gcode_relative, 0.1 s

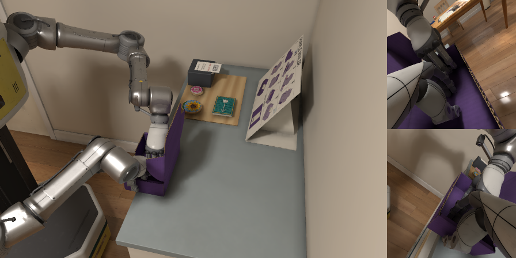R 599 -84 829, 0 -3 -100, 1 100 -3, 34, tips 15 28 133, 25 78 135, 7 80 135, -10 44 67. L 621 30 818, 0 0 -100, -13 99 0, 28, tips 15 -29 133, 25 -73 135, 7 -73 135, -11 -44 68. Base. Camera 930 -695 1689, -17 72 -68, 98 22 -1

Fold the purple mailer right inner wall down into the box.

T1 G91 G1 X0.8 Y-1.3 Z0.5 A-0.5 B0.2 C0.0 S28.6
T1 M100 (thumb) 1.1 1.6 0.0
T2 G91 G1 X0.0 Y0.0 Z0.0 A0.0 B0.0 C0.0 S25.3
